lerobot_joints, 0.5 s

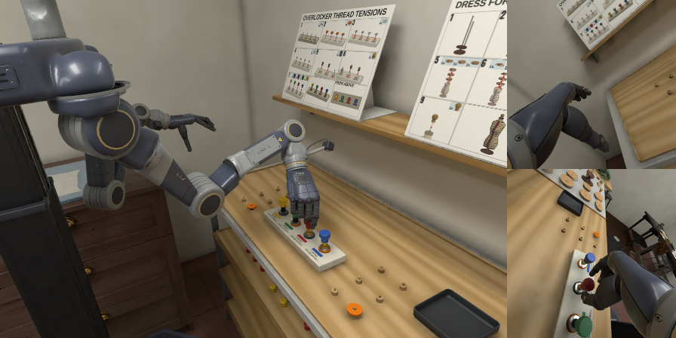R joints -26 44 17 60 -48 -115 106, 522 -181 88, 0 0 -100, -28 -96 0, 22, tips 15 21 124, 15 73 126, 6 43 74, -10 40 66, -21 39 60. L joints 22 -7 30 127 52 -72 -43, 399 351 201, 50 0 -87, -87 0 -50, 96, tips 15 12 123, 21 -106 124, 4 -106 125, -13 -107 122, -28 -104 102. Torso joints 588. Base. Camera 93 -819 589, 36 84 -41, 90 -43 -8
{"right_j1.pos": -25.9, "right_j2.pos": 43.5, "right_j3.pos": 16.9, "right_j4.pos": 59.5, "right_j5.pos": -47.9, "right_j6.pos": -115.3, "right_j7.pos": 105.6, "right_grip.pos": 23, "right_thumb_x.pos": 14.5, "right_thumb_y.pos": 21.1, "right_thumb_z.pos": 124.2, "right_index_x.pos": 15.2, "right_index_y.pos": 72.7, "right_index_z.pos": 125.7, "right_middle_x.pos": 6.5, "right_middle_y.pos": 43.4, "right_middle_z.pos": 74.0, "right_ring_x.pos": -9.8, "right_ring_y.pos": 39.8, "right_ring_z.pos": 66.1, "right_little_x.pos": -20.9, "right_little_y.pos": 39.5, "right_little_z.pos": 59.6, "left_j1.pos": 22.0, "left_j2.pos": -7.1, "left_j3.pos": 29.6, "left_j4.pos": 127.3, "left_j5.pos": 51.6, "left_j6.pos": -72.0, "left_j7.pos": -43.3, "left_grip.pos": 100, "left_thumb_x.pos": 15.0, "left_thumb_y.pos": 12.0, "left_thumb_z.pos": 123.1, "left_index_x.pos": 21.1, "left_index_y.pos": -105.7, "left_index_z.pos": 124.2, "left_middle_x.pos": 4.0, "left_middle_y.pos": -106.2, "left_middle_z.pos": 125.3, "left_ring_x.pos": -12.5, "left_ring_y.pos": -106.9, "left_ring_z.pos": 121.6, "left_little_x.pos": -28.2, "left_little_y.pos": -104.4, "left_little_z.pos": 102.2, "t1.pos": 588.0, "forward.pos": 0.0, "left.pos": 0.0, "turn_left.pos": 0.0}

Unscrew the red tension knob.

{"right_j1.pos": -30.1, "right_j2.pos": 53.9, "right_j3.pos": 38.7, "right_j4.pos": 47.3, "right_j5.pos": -61.7, "right_j6.pos": -115.3, "right_j7.pos": 120.5, "right_grip.pos": 23, "right_thumb_x.pos": 14.5, "right_thumb_y.pos": 20.8, "right_thumb_z.pos": 124.3, "right_index_x.pos": 15.6, "right_index_y.pos": 72.7, "right_index_z.pos": 125.7, "right_middle_x.pos": 6.4, "right_middle_y.pos": 43.6, "right_middle_z.pos": 73.7, "right_ring_x.pos": -9.8, "right_ring_y.pos": 39.9, "right_ring_z.pos": 66.3, "right_little_x.pos": -21.1, "right_little_y.pos": 39.4, "right_little_z.pos": 59.2, "left_j1.pos": 22.1, "left_j2.pos": -7.2, "left_j3.pos": 29.6, "left_j4.pos": 127.2, "left_j5.pos": 51.8, "left_j6.pos": -71.9, "left_j7.pos": -43.3, "left_grip.pos": 100, "left_thumb_x.pos": 15.0, "left_thumb_y.pos": 12.0, "left_thumb_z.pos": 123.1, "left_index_x.pos": 21.1, "left_index_y.pos": -105.7, "left_index_z.pos": 124.2, "left_middle_x.pos": 4.0, "left_middle_y.pos": -106.2, "left_middle_z.pos": 125.3, "left_ring_x.pos": -12.6, "left_ring_y.pos": -106.9, "left_ring_z.pos": 121.5, "left_little_x.pos": -28.2, "left_little_y.pos": -104.4, "left_little_z.pos": 102.2, "t1.pos": 588.6, "forward.pos": 0.0, "left.pos": 0.0, "turn_left.pos": 0.0}
